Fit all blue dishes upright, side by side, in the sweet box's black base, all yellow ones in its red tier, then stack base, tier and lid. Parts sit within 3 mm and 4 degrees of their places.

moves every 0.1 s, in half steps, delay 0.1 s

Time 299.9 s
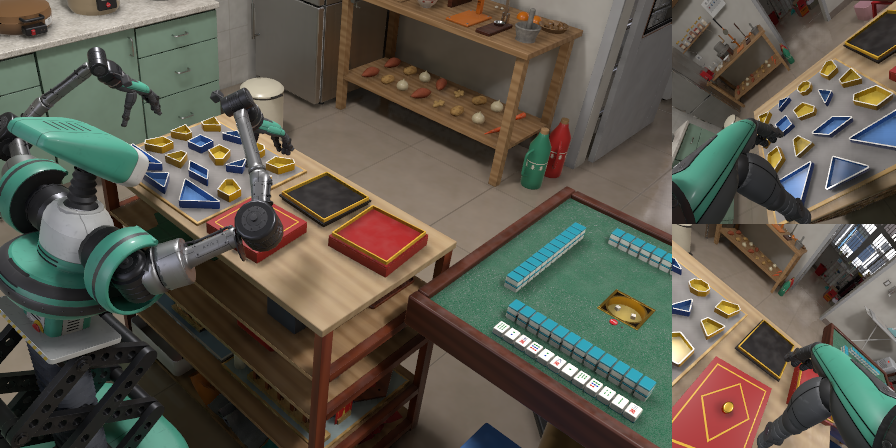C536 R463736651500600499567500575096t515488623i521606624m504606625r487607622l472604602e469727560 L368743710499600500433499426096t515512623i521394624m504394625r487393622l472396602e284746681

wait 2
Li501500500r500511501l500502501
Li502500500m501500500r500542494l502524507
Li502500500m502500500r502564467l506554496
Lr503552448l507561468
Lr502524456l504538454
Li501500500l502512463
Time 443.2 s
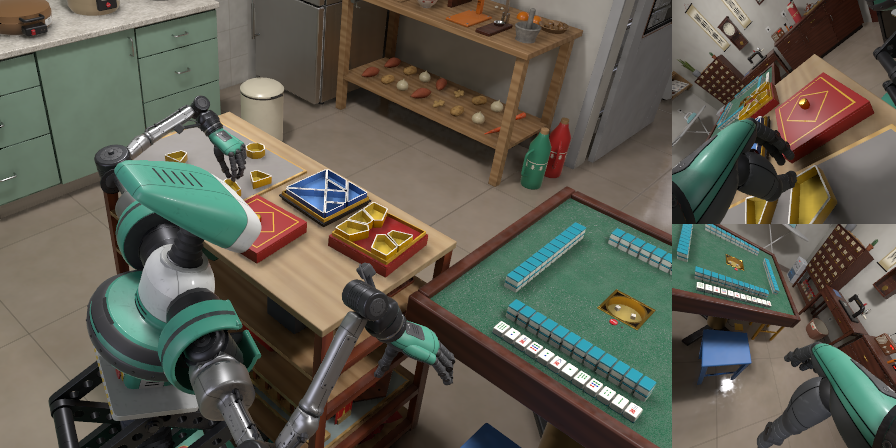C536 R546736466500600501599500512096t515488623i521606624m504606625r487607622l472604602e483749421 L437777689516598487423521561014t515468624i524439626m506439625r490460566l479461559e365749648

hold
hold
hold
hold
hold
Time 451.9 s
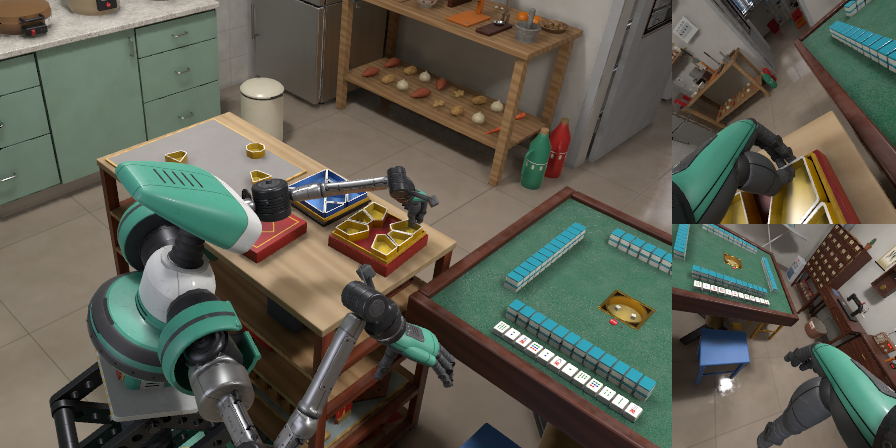C536 R546736466500600500599500511096t515488623i521606624m504606625r487607622l472604602e483749420 L571785651501600505441505419000t515461624i525449625m507447625r490457556l478458551e471748618

hold
hold
hold
L500500500
Lt501492497i499503499m499503498
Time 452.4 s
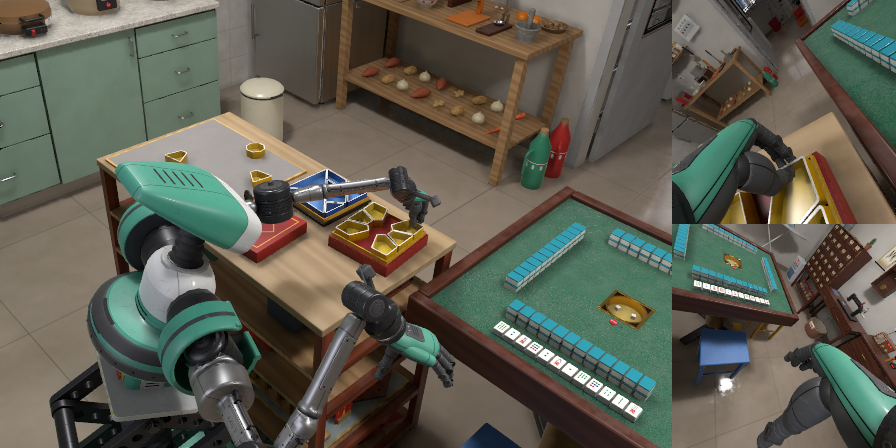C536 R546736466500600500599500511096t515488623i521606624m504606625r487607622l472604602e483749420 L571785651501600505442505419000t515461624i525449625m507447625r490457556l478458551e472747615

Lt500501500i500501500m500501500
Li500499500m500499500
Lt500501500i500498500m500498500
Lt500501500i500497500m500497500
Lt500502500i500497500m500497500
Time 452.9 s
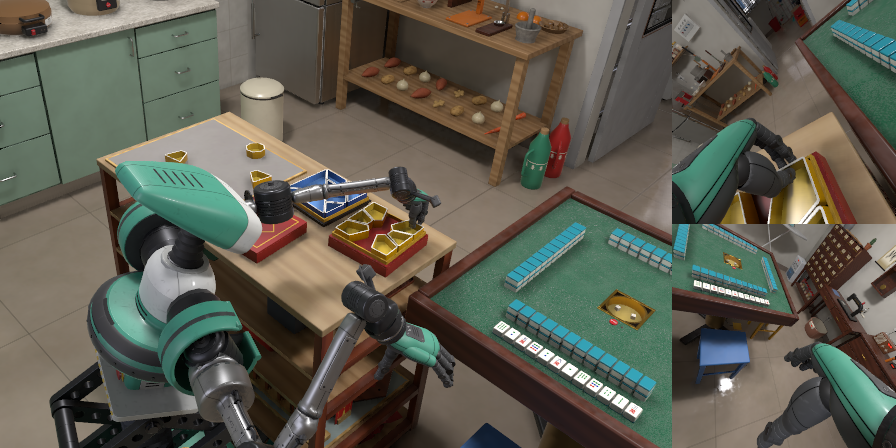C536 R546736466500600500599500511096t515488623i521606624m504606625r487607622l472604602e483749420 L571785651501600505442505419002t515463624i525447625m507446625r490457556l478458551e472748615

Lt500505500i500493500m500494500r500501504l500502503
Lt500504500i499493500r500501503l500501503
Lt500502500r500502507l501502506
Lr500501504l500500504
L497482503l500500503
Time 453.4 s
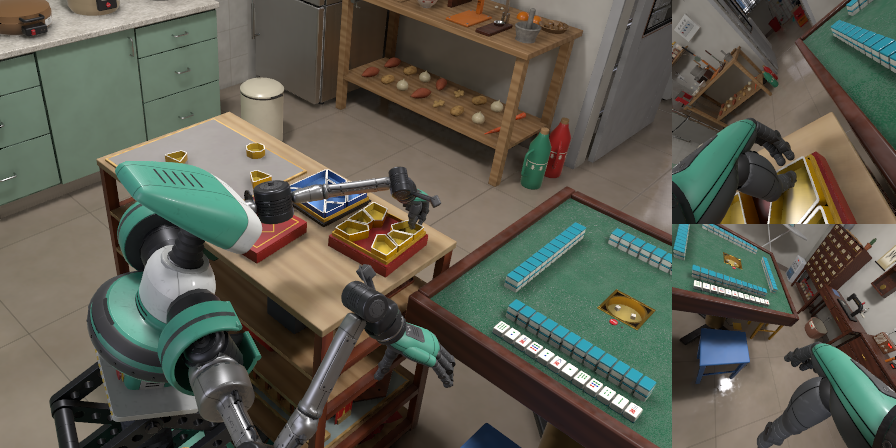C536 R546736466500600500599500511096t515488623i521606624m504606625r487607622l472604602e483749420 L571785651501600505442505419013t515468624i524439625m506439625r490459560l478460554e472748615

L491456504500504500500r500500502l500500502
L478446511500512500500r500500502
L458464522500520500500r500500502
L446482531498524500500r500500502l501500501e434516604
L438492533498528502500e427514595
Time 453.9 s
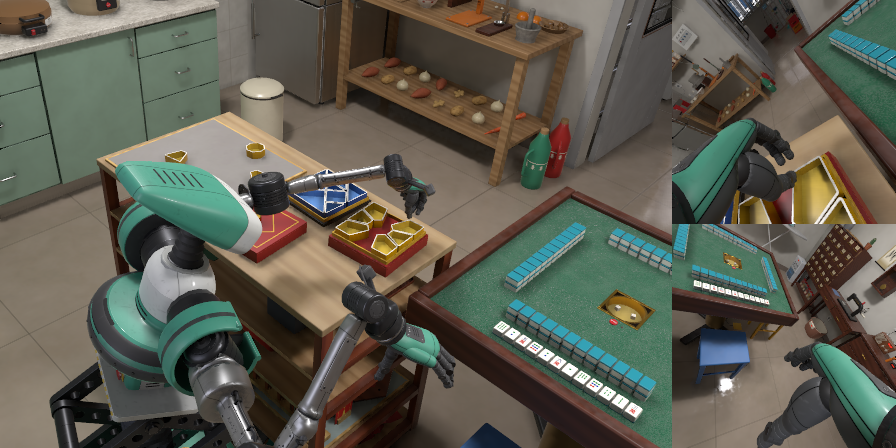C536 R546736466500600500599500511096t515488623i521606624m504606625r487607622l472604602e483749420 L567777653501600506436506423013t515467624i524439625m506439625r490459564l478460558e467747626

L419494541498538502500
L397502552497550503500r500500501l500501501
L383504562496556501500
L379506563496556501500
L379504561497556503500
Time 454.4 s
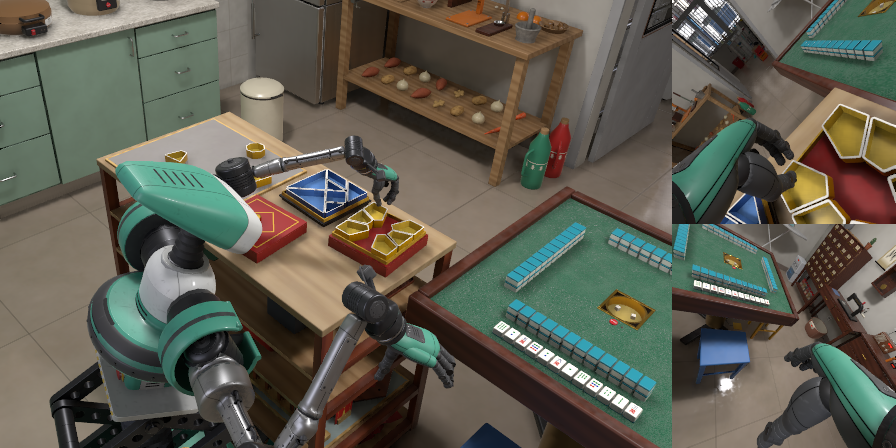C536 R546736466500600500599500511096t515488623i521606624m504606625r487607622l472604602e483749420 L545776665502600505413504451013t515467624i524439625m506439625r490460566l479461559e441753650

L380504560497558503500e387508536
L382504560498558502500
L381506562498556500500
L381506562497556503500
L381504562497558503500
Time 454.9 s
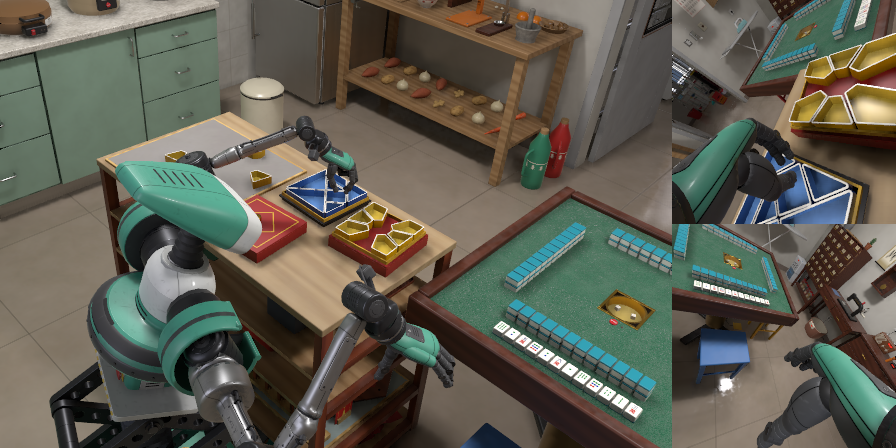C536 R546736466500600500599500511096t515488623i521606624m504606625r487607622l472604602e483749420 L514777680503600503400503499013t515467624i524439625m506439625r490460566l478461560e412756659

L382504560498558502500
L380506560498556502500
L380506560498556502500
L382506560498558502500
L386508559498556502500
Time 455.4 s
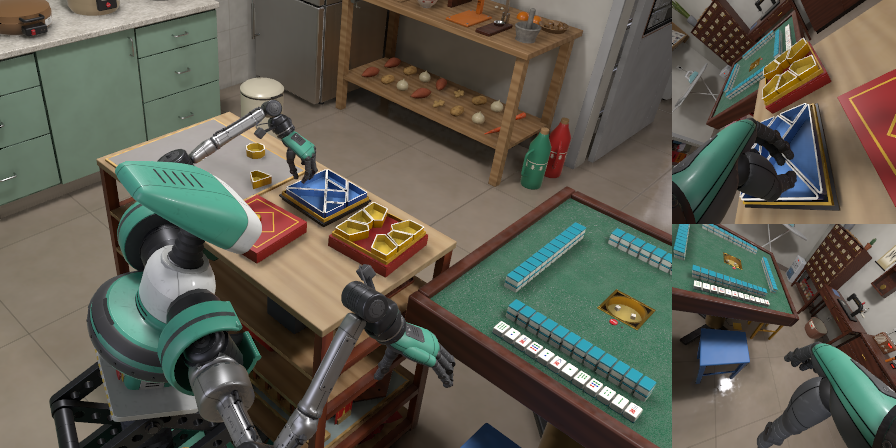C536 R546736466500600500599500511096t515488623i521606624m504606625r487607622l472604602e483749420 L484778695502600501412501547013t515467624i524439625m506439625r490460566l478461560e402756660

L393512553499552504500
L413522543501542504500
L435532529500532502500
L461526517498520502500
hold
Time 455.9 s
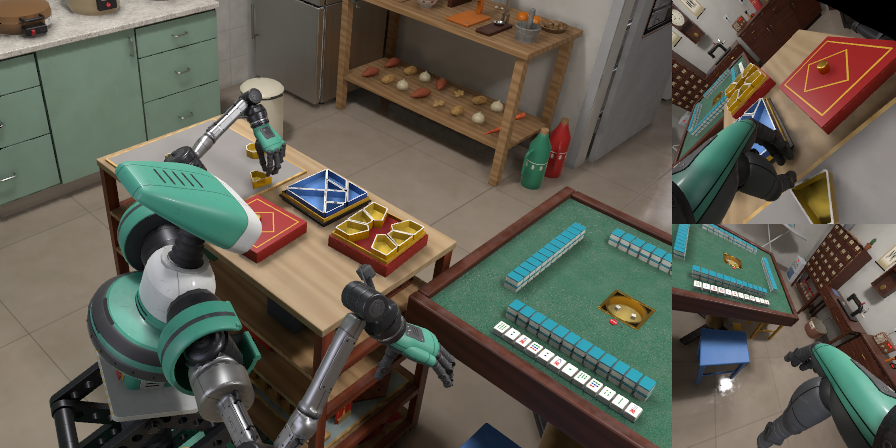C536 R546736466500600500599500511096t515488623i521606624m504606625r487607622l472604602e483749420 L460782708502600500437501578013t515467624i524439625m506439625r490460566l478461560e408753660

hold
hold
L495506503502500502500
L489514507503500503500
L491522504
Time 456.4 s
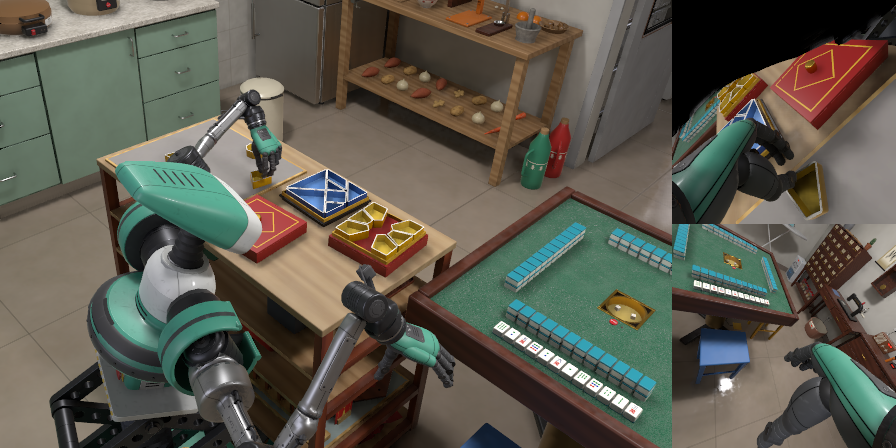C536 R546736466500600500599500511096t515488623i521606624m504606625r487607622l472604602e483749420 L457784709501600500440500580013t515467624i524439625m506439625r490460566l478461560e410753659

L496524501
L500526500
L500526500t500498500i500503500m500502500
L500516500t500496500i500505500m500504500
Lt500496500i500505500
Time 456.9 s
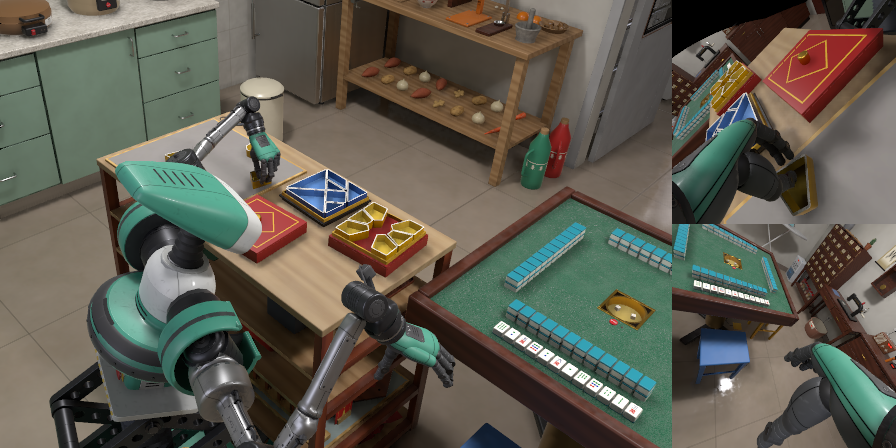C536 R546736466500600500599500511096t515488623i521606624m504606625r487607622l472604602e483749420 L456791709499600501440499580013t515467624i524439625m506439625r490460566l478461560e408755660

L500500500t500496500i500506500m500504500
Lt500496500i500506500m500504500
Lt500496500i500506499m500504500
L500494500t500498500i500502499m500504500
L502466498t500497499i499503499m500501500e502480500
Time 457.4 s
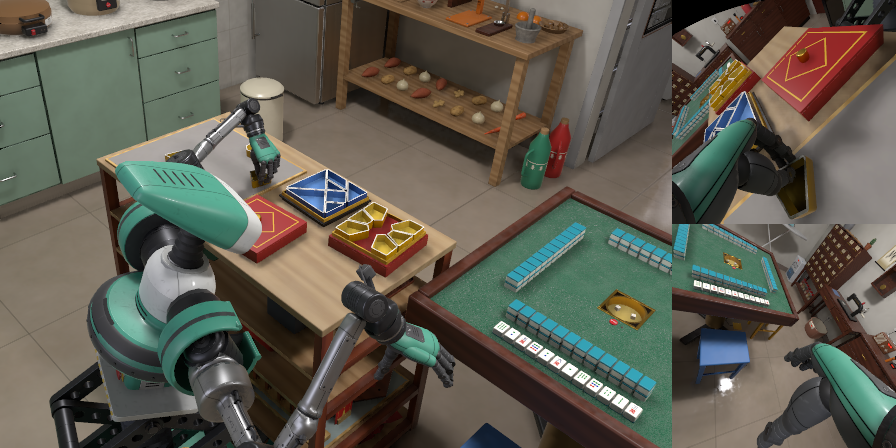C536 R546736466500600500599500511096t515488623i521606624m504606625r487607622l472604602e483749420 L456791709499600501440499580001t515462625i524447626m507445625r490460566l478461560e408756660

L509436494500494500500t501491497i498504499m499503498r500500498l500500499
L539424481500478500500t502485495i498507498m499505497r500500497l501500497
L574434466500462500500t502483494i498508497m499506497
L602454454500448500500i498509497m500507497r500500497l501499497
L615474447500440500500r500500497l501499497
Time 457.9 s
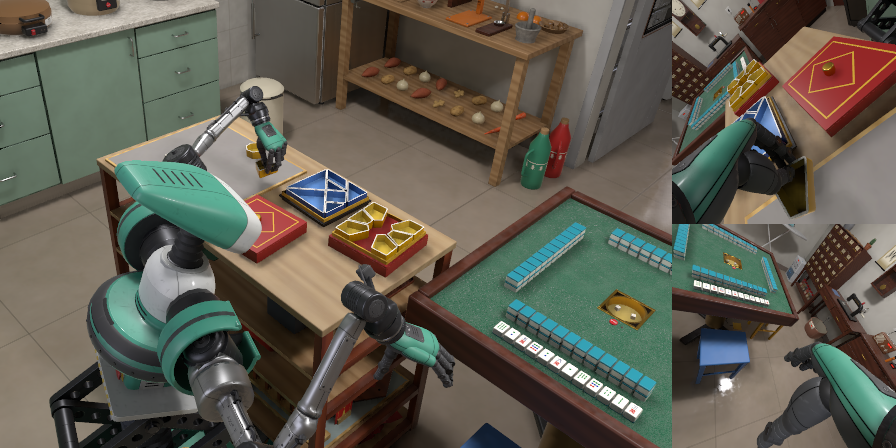C536 R546736466500600500599500511096t515488623i521606624m504606625r487607622l472604602e483749420 L464778706499600501430499571000t515461624i524448626m506446625r490460563l479461557e407752660

L622486443500438498500
L622490443499438496500r500500497l500500498e498504500
L624492443499436496500
L622492443500436498500r500499497l500500498
L624490443500436498500
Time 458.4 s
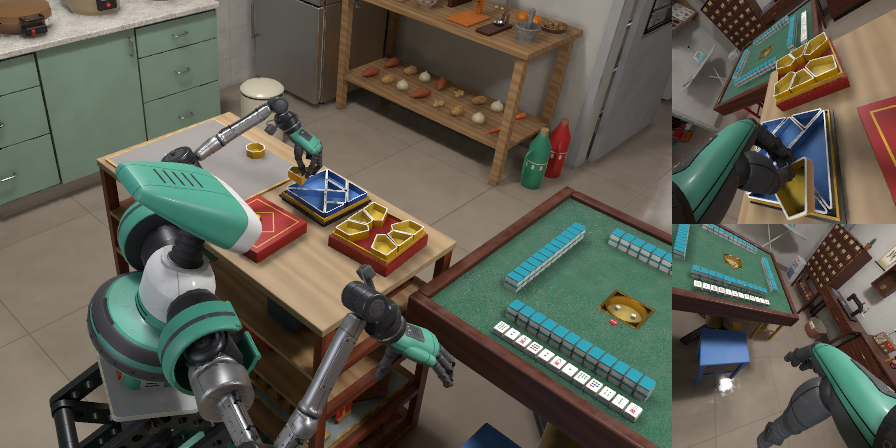C536 R546736466500600500599500511096t515488623i521606624m504606625r487607622l472604602e483749420 L495774692498600500403498524000t515461624i524448626m507447625r490460559l479460554e407754660

L624490443502436498500
L624490443502436498500r500499498l500499499
L624490443502438498500
L624490443502438500500
L622492441502436500500r499499499l500499499e621468447
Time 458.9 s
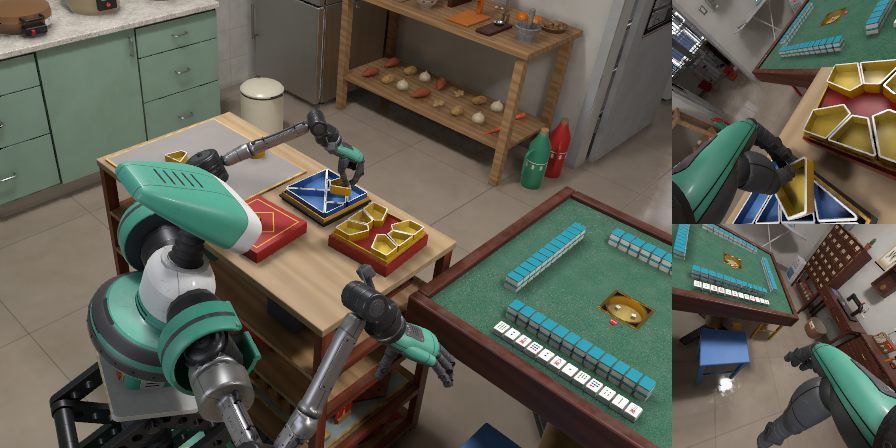C536 R546736466500600500599500511096t515488623i521606624m504606625r487607622l472604602e483749420 L526771677499600499405499469000t515461624i524448626m507447625r490458557l479459552e426752657

L618494444504438499500
L609498448504442499500
L591514457502452500500
L567526468502464500500
L538522485504480499500
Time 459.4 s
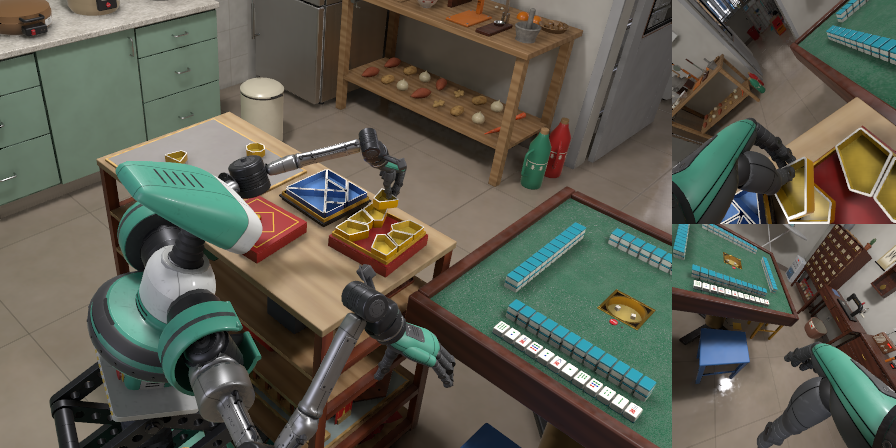C536 R546736466500600500599500511096t515488623i521606624m504606625r487607622l472604602e483749420 L555772664499600498432498426000t515461624i524448626m507447625r490457556l478458551e457745638

hold
hold
L498500500
L500502498500498498500
L503504497498494498500
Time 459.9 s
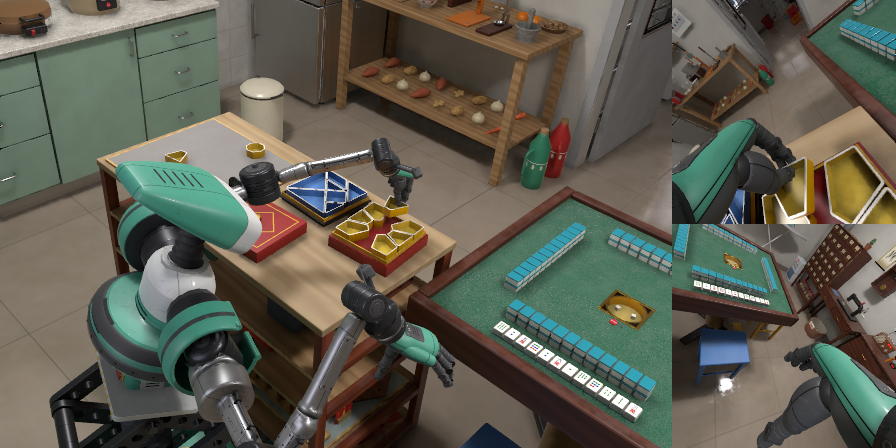C536 R546736466500600500599500511096t515488623i521606624m504606625r487607622l472604602e483749420 L560774662500600500439500421000t515461624i524448626m507447625r490457556l478458551e462745632

L508508498497490497500
L508510498
L502512500
L500514500
L498518498
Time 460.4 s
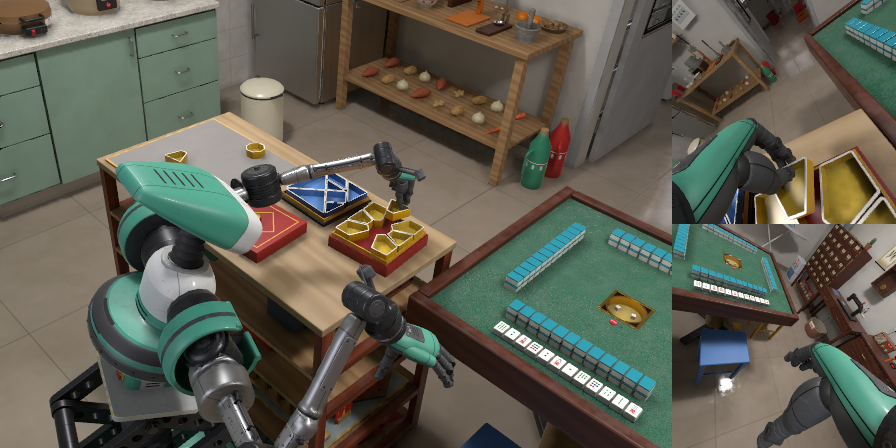C536 R546736466500600500599500511096t515488623i521606624m504606625r487607622l472604602e483749420 L561777661502600498443500418000t515461624i524448626m507447625r490457556l478458551e463746631

L494518493498500500500
L489516488
L491514490
L495518495
L500520500
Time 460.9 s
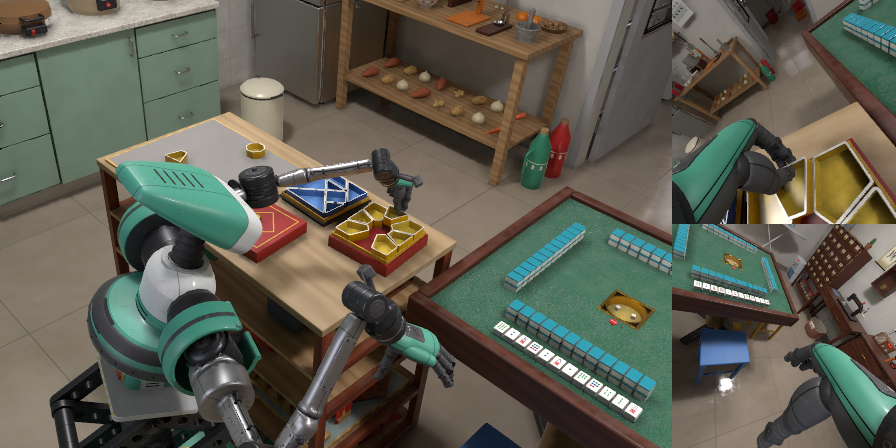C536 R546736466500600500599500511096t515488623i521606624m504606625r487607622l472604602e483749420 L560781660502600498443499418000t515461624i524448626m507447625r490457556l478458551e461749634

L501520504
hold
L500504502
hold
hold
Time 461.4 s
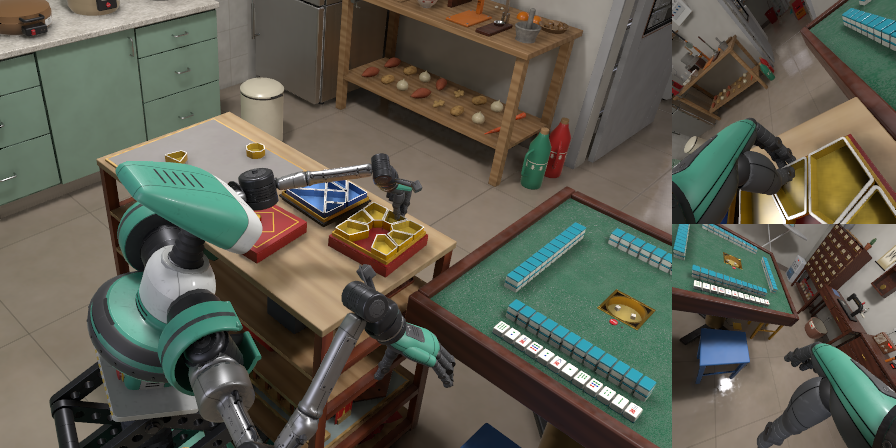C536 R546736466500600500599500511096t515488623i521606624m504606625r487607622l472604602e483749420 L560785660501600498443499418000t515461624i524448626m507447625r490457556l478458551e461751634

Lt502488496i499506498m499505497
Lt501496499i500502499m500502499
Lt500501500i500499500m500499500
Lt500501500m500499500
Lt500502500i500498500m500498500
Lt500502500i500498500m500497500
Lt500505500i500493500m500494500r500501501l500501501
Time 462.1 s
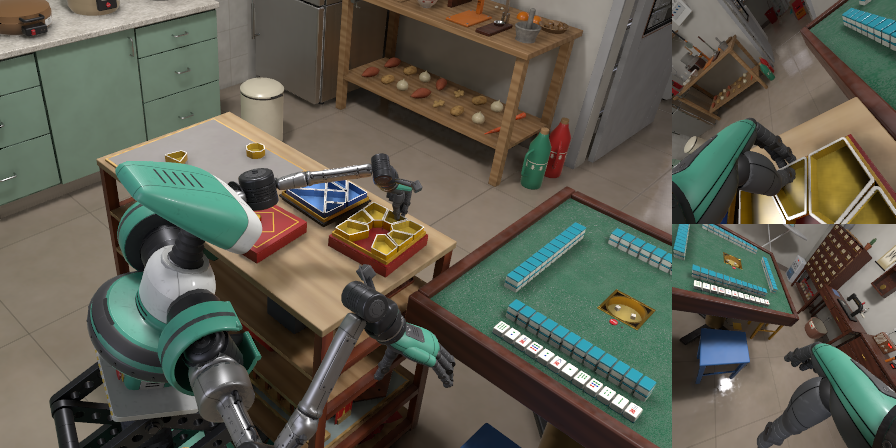C536 R546736466500600500599500511096t515488623i521606624m504606625r487607622l472604602e483749420 L560785660501600498443499418002t515463625i524447626m507445625r490457556l478458551e461751634

Lt500505500i499492500r500503503
Lt500503499r500502506l501502505
Ll501501504
L498494500l501502504
L495472503r500500502l501501503
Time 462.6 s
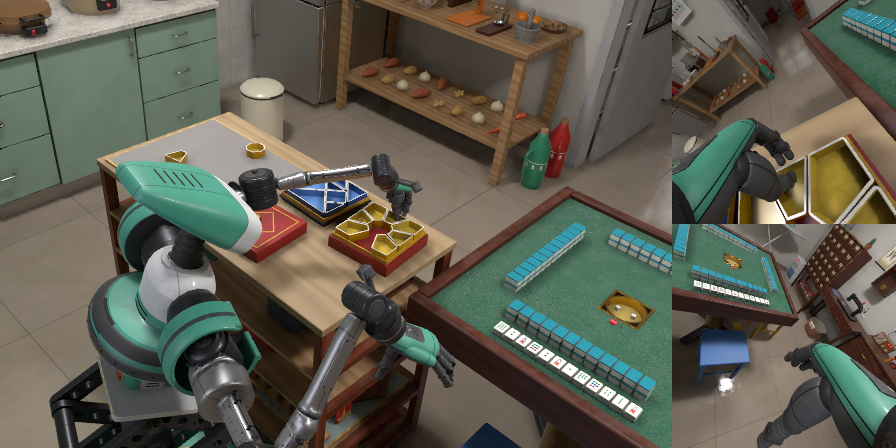C536 R546736466500600500599500511096t515488623i521606624m504606625r487607622l472604602e483749420 L560785660501600498443499418014t515468624i523438626m507439625r490460561l478460555e461751634

L486450509r500500502
L462452529502500500500r500500502e465480535
L434470550504498499500r500500502l500500502
L415488567504498499500r500500502
L409498570r500500502
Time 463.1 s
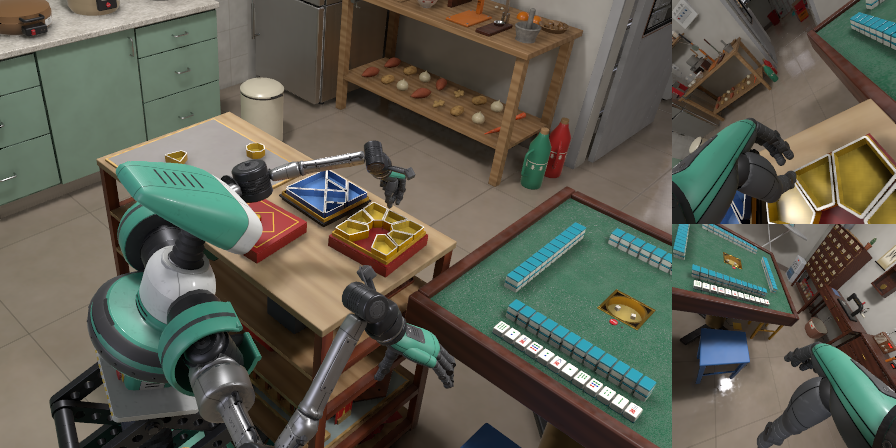C536 R546736466500600500599500511096t515488623i521606624m504606625r487607622l472604602e483749420 L553777666502600499443501418014t515468624i523438626m507439625r490460564l479461558e454748641

L407502571502500498500
L407502571503500497500
L407502571e409506541
L409504570502500500500
L408502572502500500500
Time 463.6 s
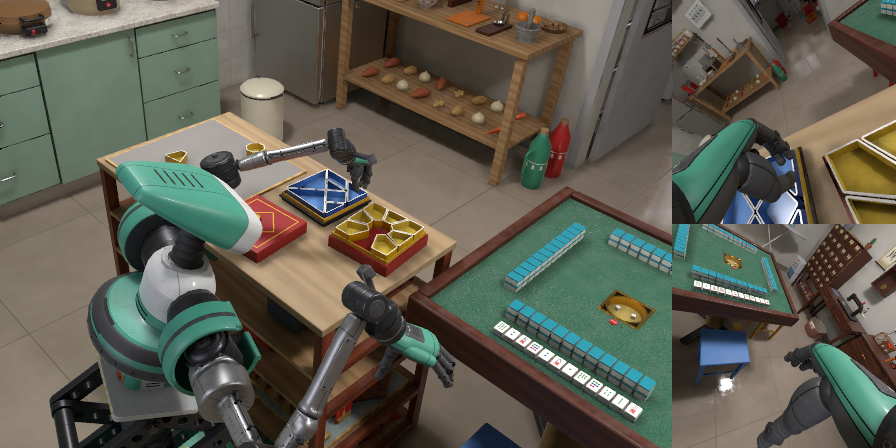C536 R546736466500600500599500511096t515488623i521606624m504606625r487607622l472604602e483749420 L529777684504600503444505417014t515468624i523438626m507439625r490460566l479461559e431752655

L408504572504500499500
L407504571504498499500
L409502570504498499500
L409502570
L407502571503500497500
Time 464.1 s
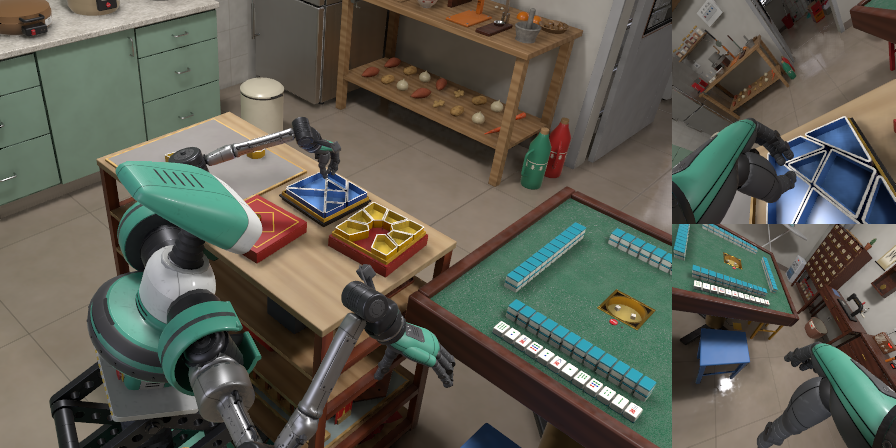C536 R546736466500600500599500511096t515488623i521606624m504606625r487607622l472604602e483749420 L506778702505600506444508417014t515468624i523438626m507439625r490460566l479461559e409753660

L407504571503500497500
L407502571504500499500
L409504570504500499500
L409502570503498497500
L407504571503498497500
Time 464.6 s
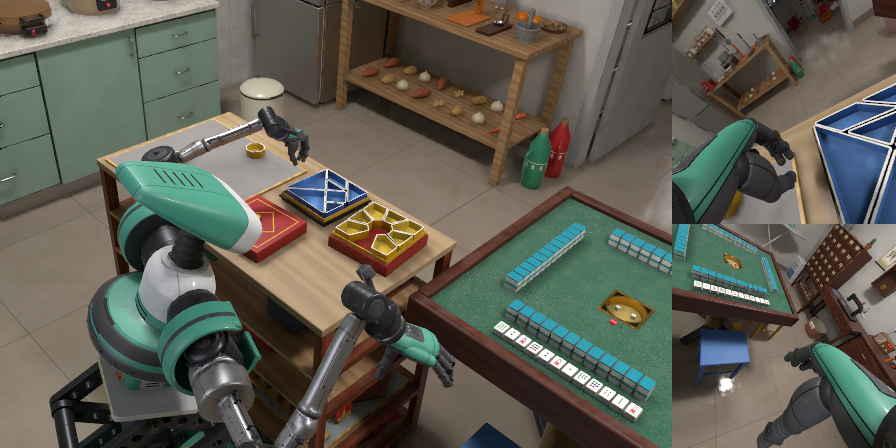C536 R546736466500600500599500511096t515488623i521606624m504606625r487607622l472604602e483749420 L482778721507599509444511418014t515468624i523438626m507439625r490460566l479461559e391753658

L407502571
L407504571504500499500
L409502570506500499500
L411506568
L418510562503498497500
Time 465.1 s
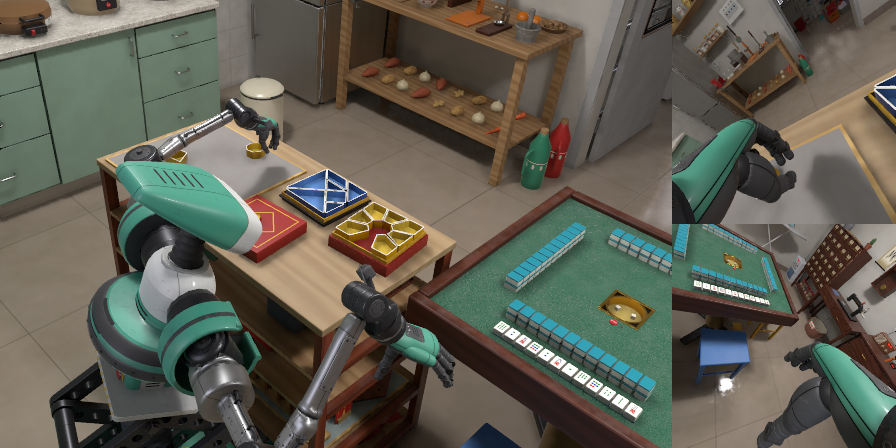C536 R546736466500600500599500511096t515488623i521606624m504606625r487607622l472604602e483749420 L458779739508599512445515418014t515468624i523438626m507439625r490460566l479461559e381752656

L432520551
L449526538504500499500
L472518521
hold
hold
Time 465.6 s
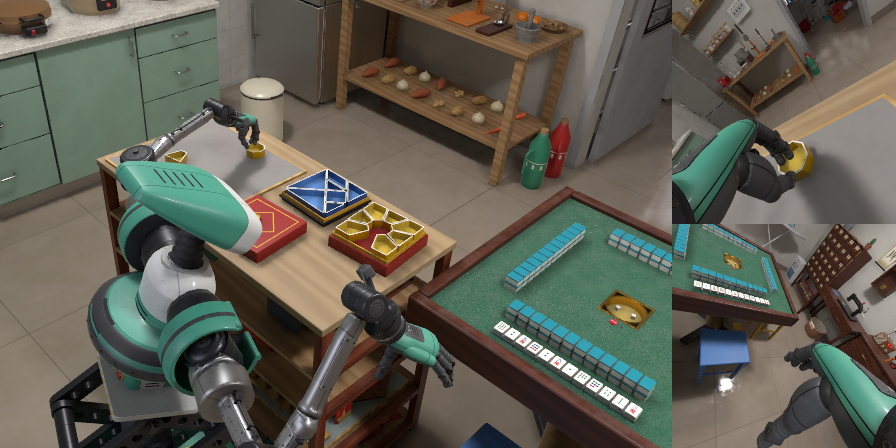C536 R546736466500600500599500511096t515488623i521606624m504606625r487607622l472604602e483749420 L443784751509598515446518418014t515468624i523438626m507439625r490460566l479461559e378751655

hold
hold
L500512502
L502526500498500498500
L502536500
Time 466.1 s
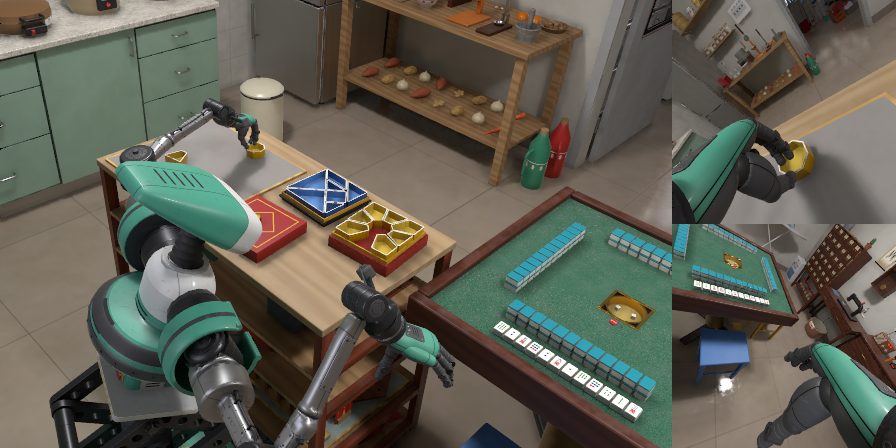C536 R546736466500600500599500511096t515488623i521606624m504606625r487607622l472604602e483749420 L443785751509598515446518418014t515468624i523438626m507439625r490460566l479461559e378751655

L500536500t500499500i500505499m500503500
L500524500t500497500i500507499m500505500
Lt500497501
Li500505500m500505500
Lt500497500i500504500m500505500
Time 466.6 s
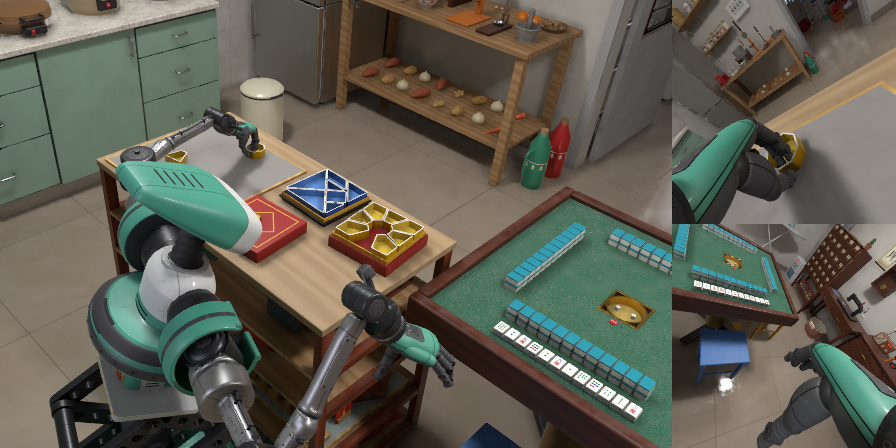C536 R546736466500600500599500511096t515488623i521606624m504606625r487607622l472604602e483749420 L443792751510599514446517418007t515466624i523444625m507443625r490460566l479461559e378752655

Lt500495500i500504500m500505500
L500494500t500495500i500503500
L503466495t500498499i500501499m499501499
L509440488t501494497i499503498m499503498r500500499l500499499
L533434457t501488495i499505497m499506496r500500497l501500497
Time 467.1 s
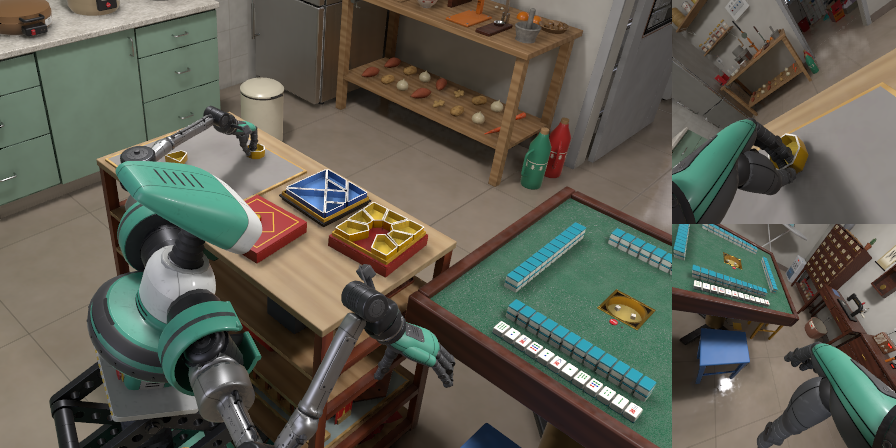C536 R546736466500600500599500511096t515488623i521606624m504606625r487607622l472604602e483749420 L443789751510599514446517418001t515463625i524448626m507447626r490460566l479461559e378752655

L561450426500502500500t502486495i498506498m499507496
L581468405i498506498m499507496r500500497l501499497
L589480395500504500500i498507498r500500497l501499497
L592488393500504500500t501487495
L592490393500504500500i499507497m500507497r500500497l500500498
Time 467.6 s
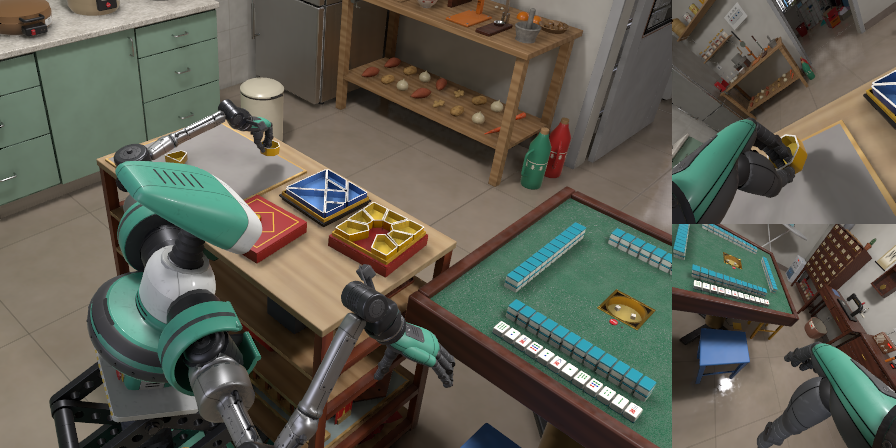C536 R546736466500600500599500511096t515488623i521606624m504606625r487607622l472604602e483749420 L459778732510598514445518419000t515462624i523448625m505448625r490460562l479460555e375750653

L592490393r500499497l500500498
L592488391500504500500
L592488391
L592488391500504498500r500499498l500499499
L592490393500504498500e568514517
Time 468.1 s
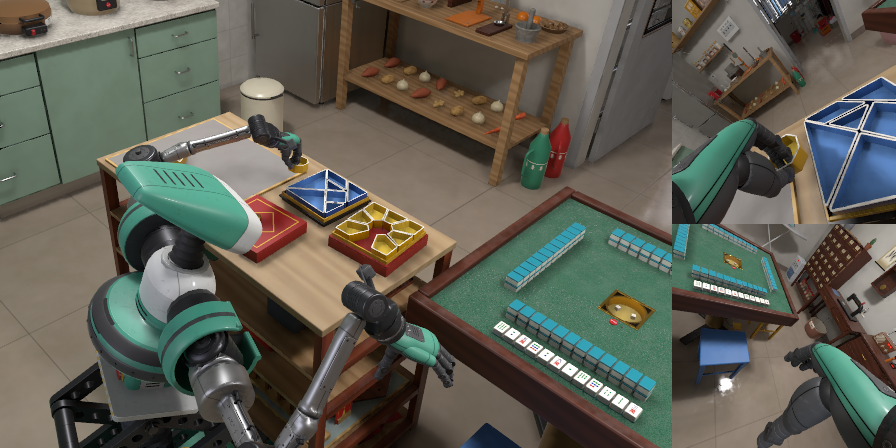C536 R546736466500600500599500511096t515488623i521606624m504606625r487607622l472604602e484749420 L483775704511598515442518420000t515462624i523449625m506448625r490459558l479460553e383752656

L590490393500504500500e577510515
L592488391500504500500r500499499l500499499
L592490391500504500500
L592488393500504500500
L590488393502504500500
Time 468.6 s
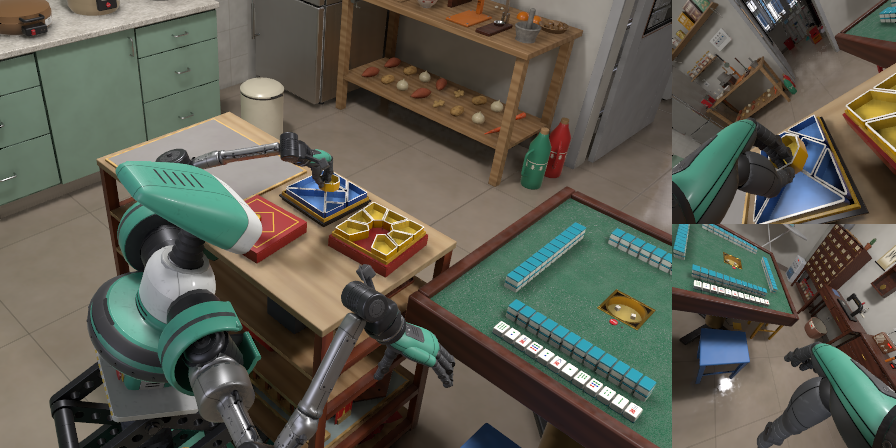C536 R546736466500600500599500511096t515488623i521606624m504606625r487607622l472604602e483749420 L507773676512598515440519422000t515462624i523449625m506448625r490458557l478459551e404756660

L590488391502504500500e612498480
L590490391e612492470
L587492396500504500500e608492463
L580500402e597496457
L564516422502502498500e573504463
